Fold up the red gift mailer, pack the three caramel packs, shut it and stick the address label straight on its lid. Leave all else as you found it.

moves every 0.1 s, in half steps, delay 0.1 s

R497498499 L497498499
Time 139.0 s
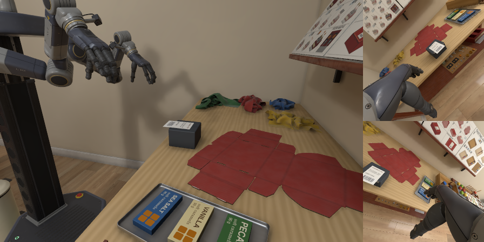C520 R439519403500600500588500453096t515488623i521606624m504606625r487607622l472604602e377521453 L447538508500600500412500547096t515512623i521394624m504394625r487393622l472396602e391537571

Lm500502500
Li498500500m500519499r500511501l500502501
Li496500500m500544485r500542494l502524507
Li495500500m501556462r502564467l506554496
Lm502543456r503553448l507562468
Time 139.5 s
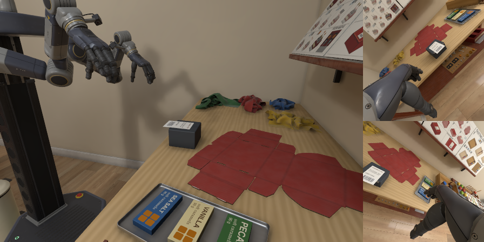C520 R439519403500600500588500453096t515488623i521606624m504606625r487607622l472604602e377520453 L447538508500600500412500547087t515512623i518395624m504426618r487421621l473409608e391536571

Li498500500m502519468r502525453l504539454
Ll502513465
Lm501501494l501500485
Lm500500495r500499497l501500497
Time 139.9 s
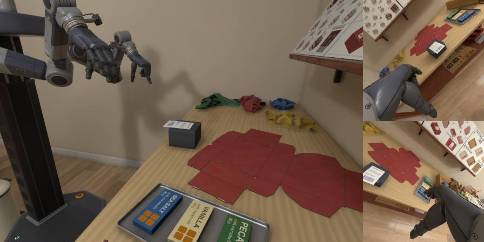C520 R439519403500600500588500453096t515488623i521606624m504606625r487607622l472604602e377520453 L447538508500600500412500547072t515512623i516395624m506456579r490460568l478461565e391536571

Rm500498500 Lr500500498l501500498
Ri498500500m500481499r500489501l500498501 Ll500500498
Ri496500500m500456485r500458494l502476507
Ri495500500m502444462r502436467l506446496 Ll500500498
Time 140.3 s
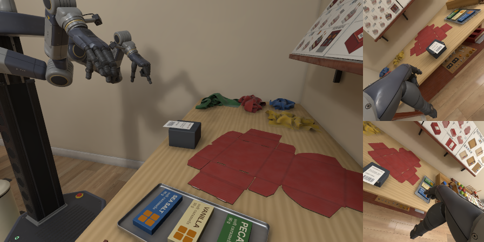C520 R439519403500600500588500453096t515488623i520606624m504595625r487600622l472603603e377520453 L447538508500600500412500547072t515512623i516395624m506456574r490460566l479461562e391536571

Rm502457456r503448447l507438468
Ri498500500m502481468r502476454l504461454
Rm501495486r501496475l502487462
Rm500499493r500500493l500501483 Ll500500499
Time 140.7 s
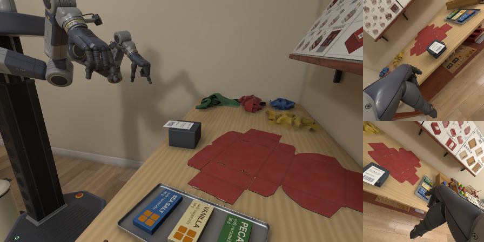C520 R439519403500600500588500453071t515488623i516604624m506544580r490540571l478538570e377520453 L447538508500600500412500547072t515512623i516395624m506456574r490460566l479461560e391536571

Rm500500495
Rr500500498
R500496496499498498500l501500499
R505492493498494497500e505506488
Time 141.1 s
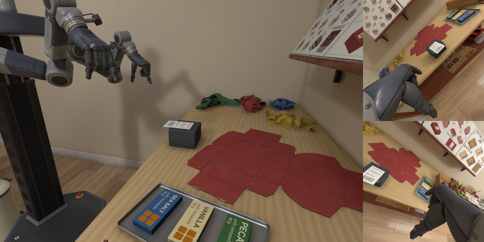C520 R439519403500600500588500453072t515488623i516605624m506544574r490540567l478539561e377520453 L447538508500600500412500547072t515512623i516395624m506456574r490460566l478461560e391536571

R510488490497490495500e509508476
R516486484496488493500e511512468
R519482482492484491500e514514460
R522480478491480492500e515512454
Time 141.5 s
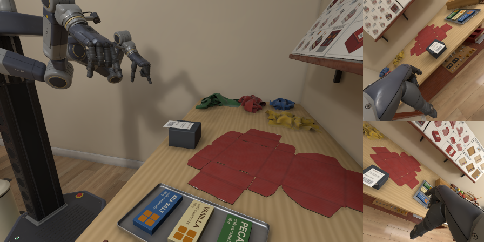C520 R442516400504600497592495460072t515488623i516605624m506544574r490540566l479539560e379522448 L447538508500600500412500547072t515512623i516395624m506456574r490460566l478461560e391536571

R524480477490476490500e516512444
R523480475488472491500e514516436
R522484474486470492500e512518428
R521490472487468494500e508518422
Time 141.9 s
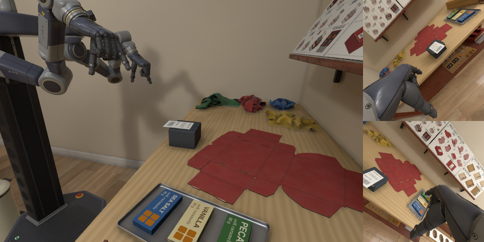C520 R449512394512599489597486480072t515488623i516605624m506544574r490540566l479539560e382525436 L447538508500600500412500547072t515512623i516395624m506456574r490460566l478461560e391537571

R518500471486464496500e502520416
R513508471485462497500e495522412
R506516471486462499500e490522411
R499528470488460503500e483522411
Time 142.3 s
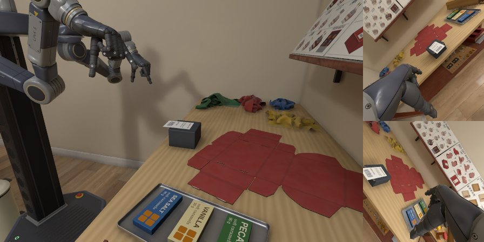C520 R453513388518597481598484509072t515488623i516605624m506544574r490540566l479539560e383529418 L447538508500600500412500547072t515512623i516395624m506456574r490460566l478461560e391537571

R494536469490460506500e475520410
R486544469495460507500e469518411
R480552470498460508500e462520415
R471556470501462509500e455520419
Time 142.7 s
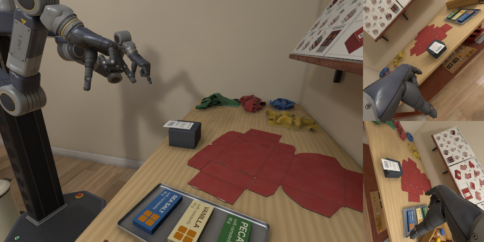C520 R452522381519596480591491540072t515488623i516605624m506544574r490540566l479539560e378534398 L447538508500600500412500547072t515512623i516395624m506456574r490460566l478461560e391537571

R464558470506464510500e452516426
R458558471509468508500e449516432
R454556473513470506500e447516441
R454550476516474507500e448512447
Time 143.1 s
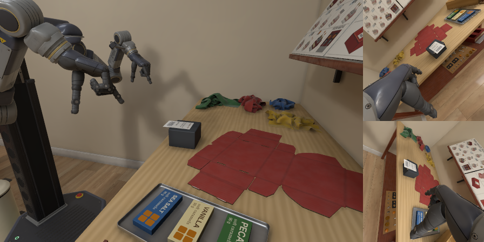C520 R444535376516598488578495562072t515488623i516605624m506544574r490540566l479539560e367538381 L447538508500600500412500547072t515512623i516395624m506456574r490460566l478461560e391537571

R453544479517478506500e450510453
R455540482518480503500e452510461
R457534486517482502500e457510470
R461528488516486500500e463508475
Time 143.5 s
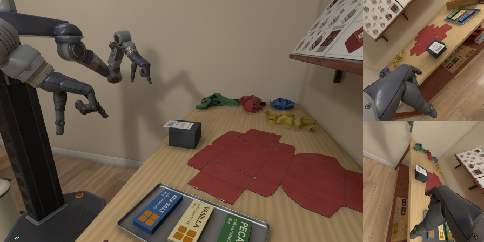C520 R434545372513599503567489574072t515488623i516605624m506544574r490540566l479539560e356541371 L447538508500600500412500547072t515512623i516395624m506456574r490460566l478461560e391537571

R466522490514490501500e466506481
R472514491512494500500e475502485
R478510494509496499500e482502489
R486506496506496499500e489500493
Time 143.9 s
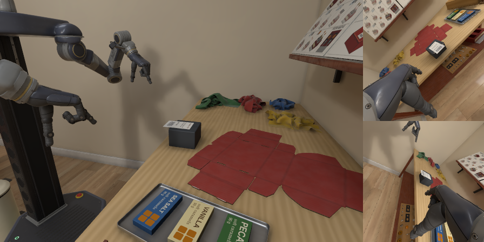C520 R427549370513598514561481577072t515488623i516605624m506544574r490540566l479539560e348542366 L447538508500600500412500547072t515512623i516395624m506456574r490460566l478461560e391537571

hold
R497500499
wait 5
R496498500
hold
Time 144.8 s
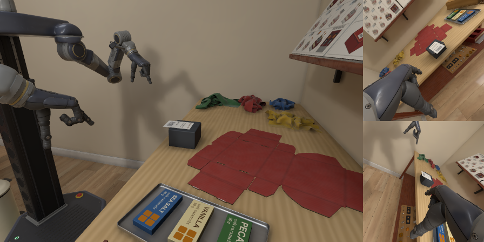C520 R426550370513598516560479577072t515488623i516605624m506544574r490540566l479539560e346543365 L447538508500600500412500547072t515512623i516395624m506456574r490460566l478461560e391537571

R497498502
hold
hold
hold
R497498499 B504501501
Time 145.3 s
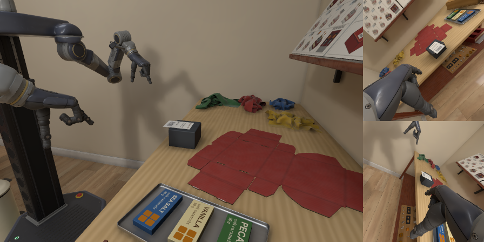C520 R426550370513598516560479577072t515488623i516605624m506544574r490540566l479539560e346543365 L447538508500600500412500547072t515512623i516395624m506456574r490460566l478461560e391537571

B510502503
B517504505
R503502498501500502500 B525506507
B532508509
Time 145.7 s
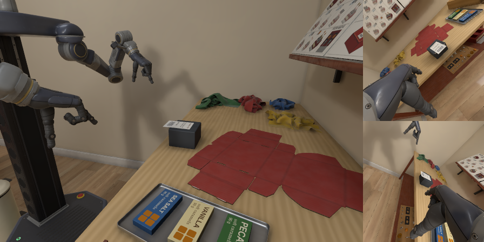C520 R430549369513598516559479578072t515488623i516605624m506544574r490540566l479539560e351543364 L450538508500600500411500546072t515512623i516395624m506456574r490460566l478461560e394537570

B537509511
R499500503 B542510513
B546511514
B550513515
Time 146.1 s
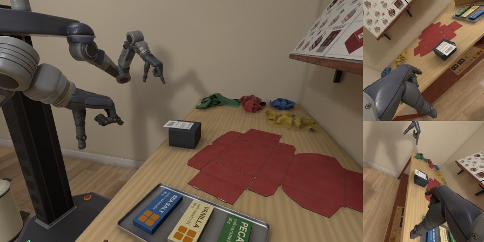C520 R451550369512598517557479580072t515488623i516605624m506544574r490540566l479539560e371543361 L465538508500600500410500543072t515512623i516395624m506456574r490460566l478461560e407537568

B554514515
B556514516
B557514517
B557514517
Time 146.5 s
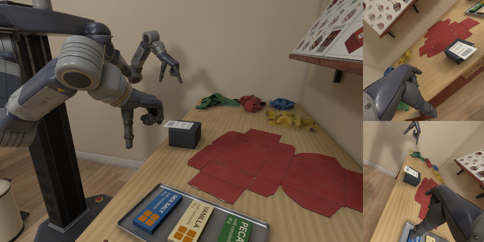C520 R479550370511598517553479582072t515488623i516605624m506544574r490540566l479539560e400543358 L487538510500600500408500539072t515512623i516395624m506456574r490460566l478461560e426537567

B557514517
B555513516
B552513516
B549512515
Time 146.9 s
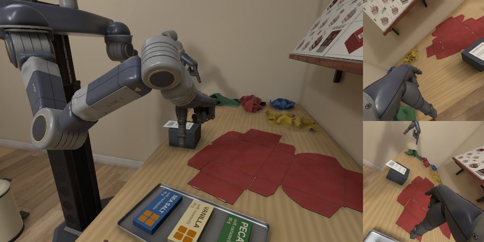C520 R510550372510598518549480585072t515488623i516605624m506544574r490540566l479539560e432543356 L511538512500600500406500534072t515512623i516395624m506456574r490460566l478461560e446537566

B546511513
B541510512
B535509510
B529507509
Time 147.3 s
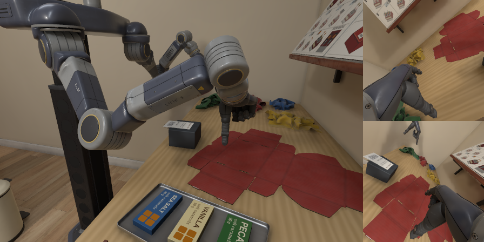C520 R535550375509598518545480587072t515488623i516605624m506544574r490540566l479539560e457543356 L530538515500600500405500530072t515512623i516395624m506456574r490460566l478461560e463537566

B523505507
B516504505
B508502502
hold
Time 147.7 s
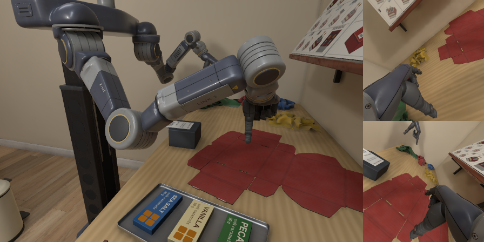C520 R548550377509598518543480588072t515488623i516605624m506544574r490540566l479539560e470543356 L539538517500600500404500528072t515512623i516395624m506456574r490460566l478461560e471537567

hold
hold
hold
hold
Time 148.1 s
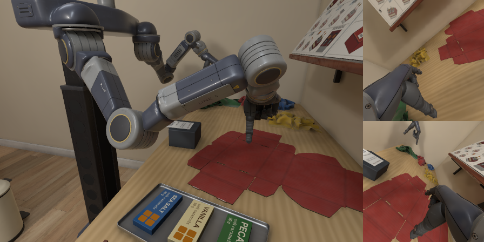C520 R547550377509598519543479588072t515488623i516605624m506544574r490540566l479539560e471543356 L539538517500600500404500528072t515512623i516395624m506456574r490460566l478461560e472537567

hold
hold
hold
R497502499 L497502499
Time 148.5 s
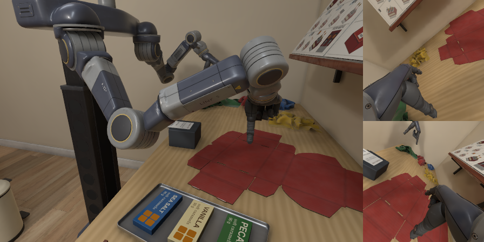C520 R548550377509598519543480588072t515488623i516605624m506544574r490540566l479539560e471543356 L539538517500600500404500528072t515512623i516395624m506456574r490460566l478461560e472537567

R497514499e503512501 L499514498e503514501
R498526501e502526499 L497524499e503524501
R498524501e502526499 L497524499e503526501
R499512498e502514499 L498512501e504514500
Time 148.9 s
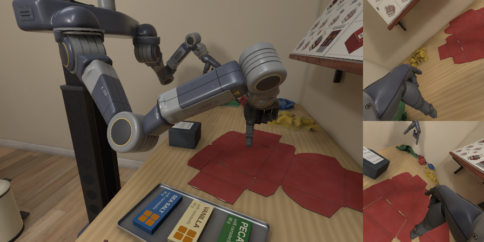C520 R548553377509598519543479588072t515488623i516605624m506544574r490540566l479539560e471546357 L539541517500600500404500528072t515512623i516395624m506456574r490460566l478461560e472540566

R497502499
hold
hold
hold
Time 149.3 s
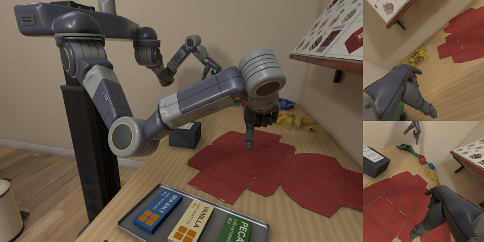C520 R548555377509598519543479588072t515488623i516605624m506544574r490540566l479539560e471548356 L539543517500600500404500528072t515512623i516395624m506456574r490460566l478461560e472542567

R502506496t500502500i500499500 L514510453500524500500t500498500i500501500
R506512494t500510501i499491501 L529520407500548500500t500496501i500504501
R509514495t500512501i500489501 L534524392500554500500t500482504i500517504m500500498r500499498l501499498
R509514495t500513499i500485496 L534524392500554500500t500498501i500502501m500501500r500499500l501500500e573494471
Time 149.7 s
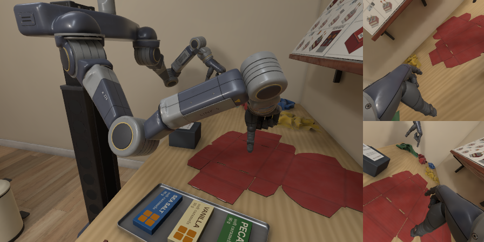C520 R549557377509598519543480588063t515494624i515600625m506544574r490540566l479539560e471548357 L544546504499600500413499549068t515509624i516397624m506456574r490460566l478461560e479542564

R507512496t500512493i500486490 L533522393499556498500m500500501
R507510496t500513486i500486483 L531522394499556498500t500507498m500500501r500500501l500500501
R507512496t501513490i500493496 L531522394499556498500
R508512493t500513497i501490498m500500498r500501498l500500498 L534522395499556498500
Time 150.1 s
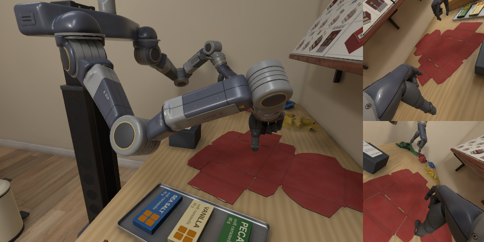C520 R551560376509598519543479588036t515511615i515580612m506544574r490540566l479539560e472547357 L552551481499600501441499581065t515507624i516399625m506456575r490460566l479461560e496540556

R508512493t500503494i500499496m501500500r500501500l500500499 L534522395499554498500e576484435
R508512493t500505496i501495497m500500499r500500499 L533522393499554498500e572480425
R507512496t501511493i502490496m500500497r500500498l500500498 L533522393499556498500e570478413
R507512496t500497501i500501500m500500501r500500501l500500501 L533524393497556499500e565476402
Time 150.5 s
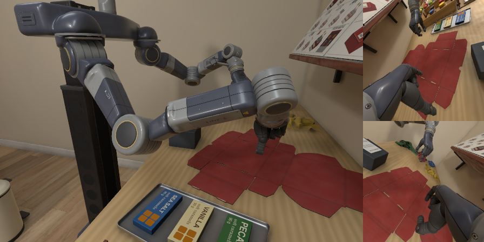C520 R554563374509598519543479588025t516519609i516575610m506544573r490540565l479539559e473547357 L560557457499600501480499598066t515508624i516399625m506456574r490460566l479461560e513537541

R507512496t500503499i501495495m500500499r500500499l500500499 L531528394497554499500
R507512496t500491499i499509498m500500503r500500502l500500502 L527536396499550498500
R507512496m500500501 L515552406499540498500
R507512496499502498500 L499570419498530497500
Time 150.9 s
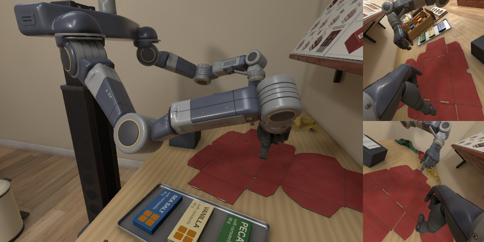C520 R556566373509598519543479588024t516520608i517574607m506544573r490540565l478539559e474546358 L566565434499600501519499598066t515508624i516399625m506456574r490460566l479461560e526532518

R507512496 L483588438499518498500
R505512497500500500500 L475590457e487532466
R503504501 L483558480
L494518497
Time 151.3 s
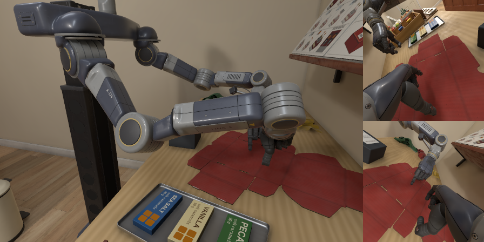C520 R558569372509598519543479588030t516516607i516578608m506544574r490540566l478539560e474546358 L563583421499600501530499595066t515508624i516399625m506456574r490460566l479461560e526536504

hold
R498498501
hold
hold
hold
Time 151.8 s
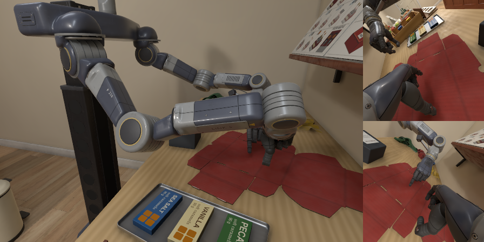C520 R558569372509598518543479588030t516516607i516578608m506544574r490540566l478539560e475545358 L563584421500600501530499595066t515508624i516399625m506456574r490460566l479461560e525537504

hold
R498498504 L497496502
hold
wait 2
L496516509497500499500
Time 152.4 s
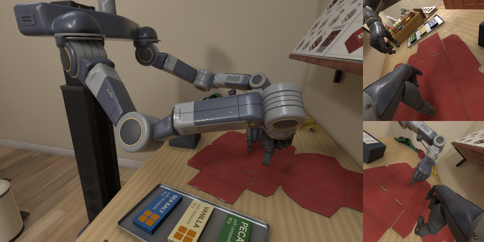C520 R558569372509598518543479588030t516516607i516578608m506544574r490540566l478539560e475545358 L563584421500600501530499595066t515508624i516399625m506456574r490460566l479461560e525537504

L492534514497498499500
L493534511
L496524505
L497514502500498500500
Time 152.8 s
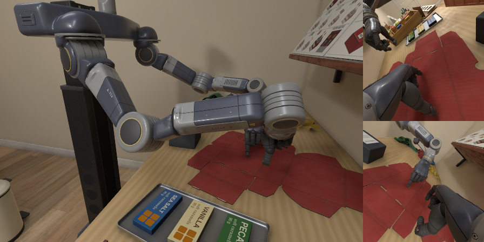C520 R558569372509598518543479588030t516516607i516578608m506544574r490540566l478539560e475545358 L562589423500600499529501596066t515508624i516399625m506456574r490460566l479461560e523541506

L493508504500494500500
L488508507500490500500i499499500
L483508510500484500500
L478508513501480502500t504499501
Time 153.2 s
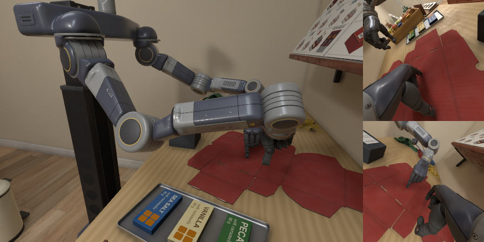C520 R558569372509598518543479588030t516516607i516578608m506544574r490540566l478539560e475545358 L561590423501600499525501597067t512509623i515398625m506456574r490460566l479461560e522543507

L474508515501476502500t505498501e484516537
L472508516500476500500t506498501
L471508514501476502500i502501501
L475508512499478503500t507498501
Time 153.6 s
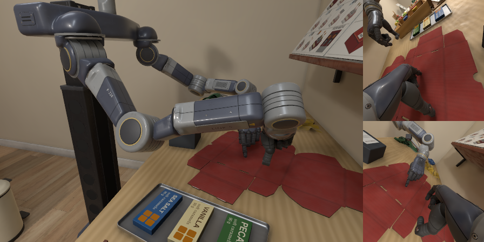C520 R558569372509598518543479588030t516516607i516578608m506544574r490540566l478539560e475545358 L557590425502600499509500600068t512509623i514397624m506456574r490460566l479461560e519546515

L478508510499482503500
L482508508501488502500t508497501i502502501
L487506505498492501500
L490504503
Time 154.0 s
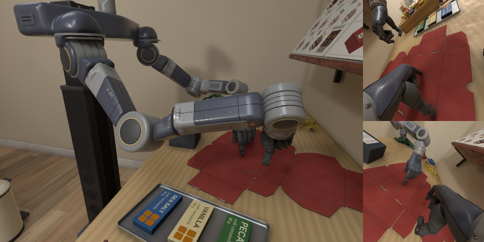C520 R558569372509598518543479588030t516516607i516578608m506544574r490540566l478539560e475545358 L553590427501600500495500600068t514509624i515396624m506456574r490460566l479461560e516549520

L492498502501498502500t506496501i501503501
L494484501i500502501
L497472502t503497500
R498498501 L498478501t497501500i499500500
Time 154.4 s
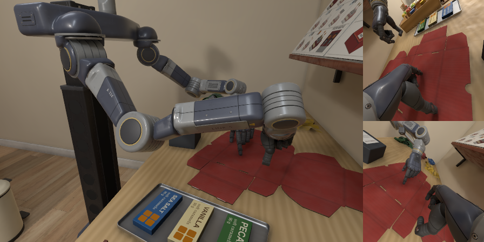C520 R558569372509598518543479588030t516516607i516578608m506544574r490540566l478539560e475545358 L552589427500600500493500600064t520506624i516399625m506456574r490460566l479461560e516549520

L498490501t495503500i499498500
Lt495503500
hold
R498500504500502500500 L504498502t499495500i500503500
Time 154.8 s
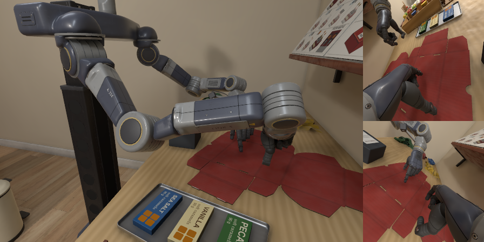C520 R558569372509598518543479588030t516516607i516578608m506544574r490540566l478539560e475545358 L552586427500600500493500600066t516509624i515399625m506456574r490460566l479461560e517548520

R493502520500512500500 L531486514500496500500t500488500i500510500
R490504538500522500500 L560472528500494500500t500489499
R489506545500528500500 L574466536500490500500t500491496e522466501
R490506547500528500500 L575470537500486500500t500491490i500507489e521466500
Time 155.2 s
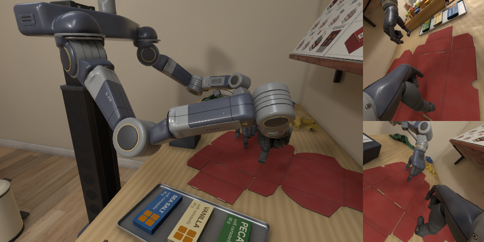C520 R557569376511598518551479583030t516516607i516578608m506544574r490540566l478539560e471551360 L560583430500600500491500600051t516498624i515409626m506456574r490460566l479461560e518545520

R490506547500528500500 L575480537501476502500t500489484i500511484e515474498
R489506545500528500500 L572488537504466502500t501490490i500510490e514478496
R489506545499528498500 L566498533505460504500t500490498i501510497m500500498r500500498l500500498e511482496
R489506545499526498500 L558504531506458503500t500499496i501501495m500500499r500500501l501500500e509484495
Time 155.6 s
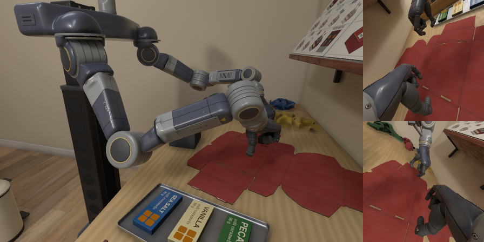C520 R555571386514598514568480570030t516516607i516578608m506544574r490540566l478539560e464560365 L577579439498600501473498596032t516486611i515420612m506456574r490460566l479461560e522539521

R489508545502526499500 L549508529505458501500t500495497i501505497m500500499r500500499l500500499e506490494
R489510545502528499500 L545512525505456501500t500503496i500496496m500500501r500500501l500500501e505492493
R491518544500528500500 L542514524506456503500t500497499i500503498m500501500r500500499l500500499e507490489
R491528540500524500500 L539514524506458503500t500491498i501509496m500500497r500500497l501500498e510488485
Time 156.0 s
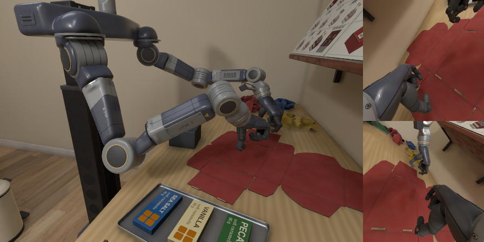C520 R554573396518598511582479554030t516516607i516578608m506544574r490540566l478539560e459567372 L589581445494600504443493582026t516481608i516425610m506456573r490460565l478461559e523536520

R492540530500516500500 L542514524505458504500t500503499i500498499m500500501r500500501l501500501e511486482
R496548516500510500500 L542514524505456504500
R497554506 L539514524506456503500i499492501r500500502l500500502
R497552502 L536512523506460503500
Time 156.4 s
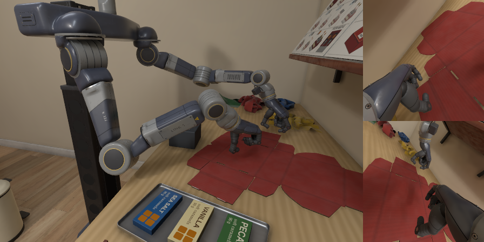C520 R553581403519598509588479542030t516516607i516578608m506544574r490540566l478539560e453573378 L598584451488599505420487558026t516482607i516425608m506457574r490460566l479461559e525534516

R497530499 L521506513503476501500
R497508499 L505500504502492499500
hold
hold
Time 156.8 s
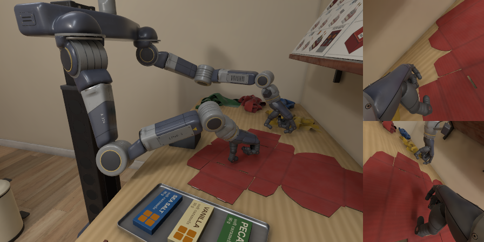C520 R552589403519598509588479542030t516516607i516578608m506544574r490540566l478539560e450574380 L603586454486599506410485541031t516485607i516422608m506457575r490460566l479461560e527532513

hold
hold
R499500498 L497500499
hold
R499498498 L497498499
L497498499
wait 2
R497510502499502498500 L497520499
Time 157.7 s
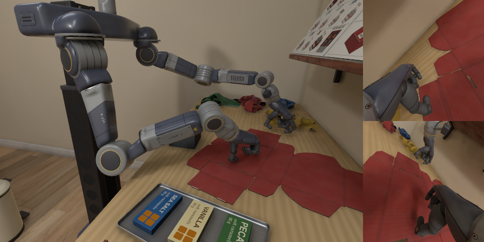C520 R553589403519598509588479542030t516516607i516578608m506544574r490540566l478539560e450574380 L603586454486599506410485541031t516485607i516422608m506457575r490460566l479461560e527532513

R497518502 L499538498
R497518502 L496536500
R498512501 L492522502500502500500
R498506501 L488510507
